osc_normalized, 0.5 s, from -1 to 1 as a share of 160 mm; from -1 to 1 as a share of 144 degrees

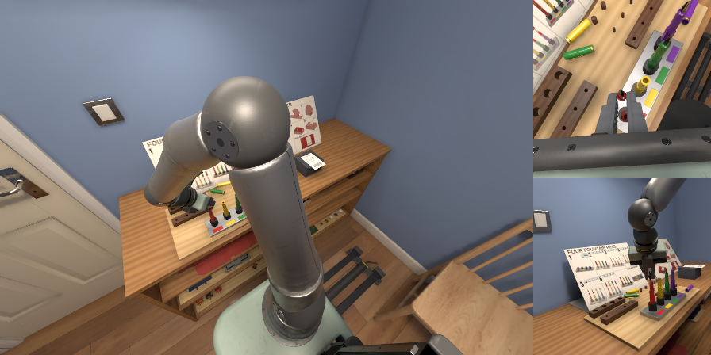R 449 73 151, 26 -46 -85, -84 -54 3, 11. Base. Camera 0 107 689, 59 -37 -71, -53 -85 0

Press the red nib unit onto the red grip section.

[-0.110, 0.115, 0.032, -0.060, -0.050, -0.011, 1.00, 0.000, 0.000, 0.000]
